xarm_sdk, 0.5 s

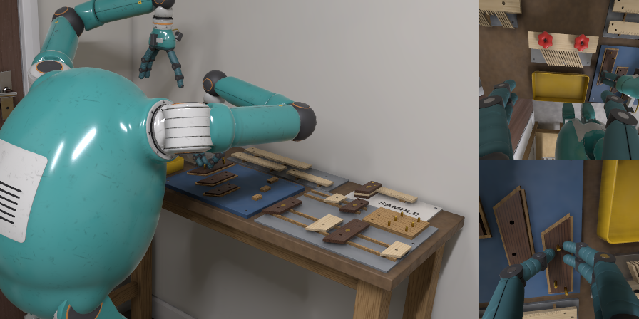R 420 -3 28, -3 7 -100, 2 100 7, 12, tips 0 -15 145, 12 14 146, -12 14 147. L 439 198 237, 0 0 -100, 0 -100 0, 126, tips 0 75 145, 12 -74 147, -12 -74 147. Base. Camera -848 -1065 640, 75 56 -34, 61 -79 5
right.set_servo_cartesian([419.9, -2.8, 28.2, 176.3, -1.9, 178.9])
right.set_gripper_position(78)
right.move_thumb(0.0, -15.1, 145.2)
right.move_index(11.5, 13.7, 146.3)
right.move_middle(-11.5, 13.6, 146.6)
left.set_servo_cartesian([438.7, 198.3, 236.8, -179.8, 0.0, 0.0])
left.set_gripper_position(850)
left.move_thumb(0.0, 75.1, 145.4)
left.move_index(11.5, -74.0, 146.6)
left.move_middle(-11.5, -74.0, 146.6)
base.move(0.0, 0.0, 0.0)

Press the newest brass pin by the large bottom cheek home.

right.set_servo_cartesian([416.0, 7.6, 43.7, 179.6, -0.8, 178.8])
right.set_gripper_position(82)
right.move_thumb(0.0, -14.8, 146.0)
right.move_index(11.5, 13.9, 146.2)
right.move_middle(-11.5, 13.5, 146.7)
left.set_servo_cartesian([438.6, 198.0, 236.9, -179.8, 0.0, 0.0])
base.move(0.0, -0.1, 0.0)
